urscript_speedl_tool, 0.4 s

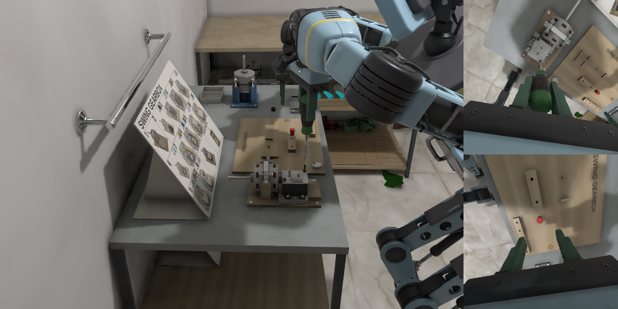R 168 595 1319, -1 100 0, -100 -1 7, 53. L 163 489 1014, 0 100 -1, -29 1 96, 31. Base. Camera 721, -2 51 86, 100 3 0

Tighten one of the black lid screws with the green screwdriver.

speedl(in_tool([0.000, 0.000, 0.000, 0.00, 0.00, 0.00]), a=5) # right
rq_move(133) # right
speedl(in_tool([0.003, -0.004, 0.000, 0.01, -0.01, -2.13]), a=5) # left
rq_move(255) # left
set_base([0.000, 0.000, 0.000])
